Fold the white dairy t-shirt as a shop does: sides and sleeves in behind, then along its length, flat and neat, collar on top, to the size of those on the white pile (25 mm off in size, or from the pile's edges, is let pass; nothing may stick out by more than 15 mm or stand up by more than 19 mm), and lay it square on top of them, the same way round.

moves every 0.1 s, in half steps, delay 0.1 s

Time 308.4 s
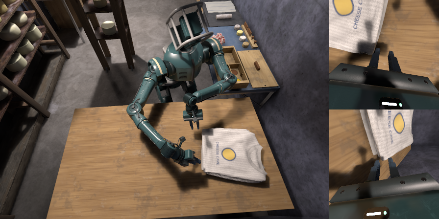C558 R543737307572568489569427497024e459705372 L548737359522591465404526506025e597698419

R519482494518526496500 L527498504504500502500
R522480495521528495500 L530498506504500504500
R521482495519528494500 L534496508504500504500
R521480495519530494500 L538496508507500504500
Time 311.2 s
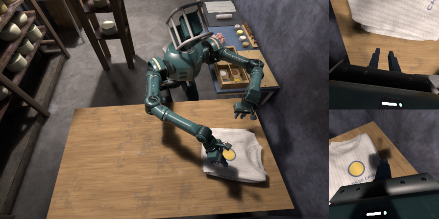C558 R575716297555568451457473414000e486684369 L615730373500600499401500510025e642692441

R523496494509526491500
R523496494509526491500 L500500500
R523496494510524489500
R525496495512524490500
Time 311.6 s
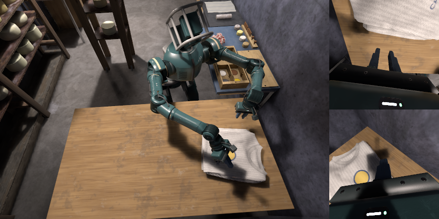C558 R581715295550567446440482422000e494683370 L616729373500600500401500511025e642692442

R525496495511524492500
R525496495509524491500
R523496494509526491500
R523498494509526491500
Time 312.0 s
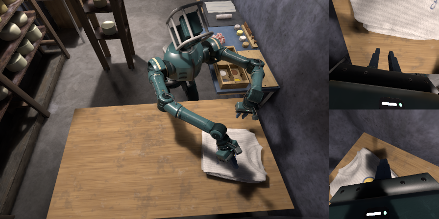C558 R586714294545568442426492434000e503682372 L616729374500600500401500510025e642692442

R520498496508520493500
hold
R501498498501502498500
hold
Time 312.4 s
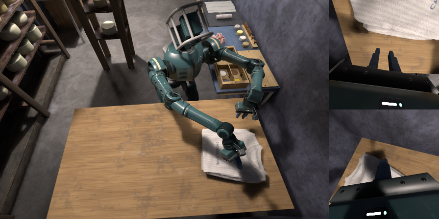C558 R590713293540569440417500445000e512683375 L616729374500600500401500510025e642692442

hold
hold
L499514497500500500540
L496530496500500500540
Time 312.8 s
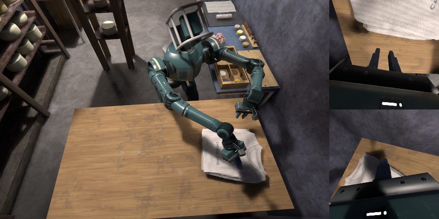C558 R590713293540569440417500445000e512683375 L616730373500600500401500510025e642692442

L495536493500500500540
L495534493500500500540
L495534493500500500540
L495534493500500500540
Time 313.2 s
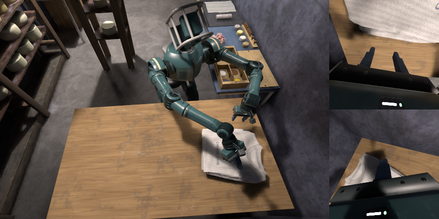C558 R590713293540569440417500445000e512683375 L615737372500600500401500510056e642695441

L495534493500500500540
L496534494
L496528494
L499526493
